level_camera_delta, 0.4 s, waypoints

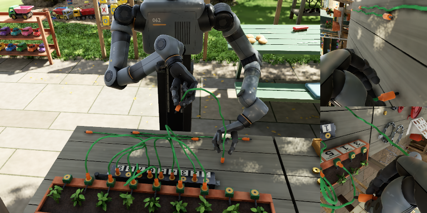R 48 510 775, -27 46 -85, 92 39 -9, 3, tips 16 36 123, 25 59 125, 6 51 124, -14 43 56. L 246 816 862, -18 80 -57, 95 -1 -32, 30, tips 17 -23 124, 26 -70 125, 6 -70 125, -13 -40 67. Base. Camera 879, -2 56 83, 100 4 0

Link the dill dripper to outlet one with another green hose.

R500500501501500500497t503525490i499485494m500491495r500500500 L496513492501500501500t500500500i500500500r500500499 B500500500
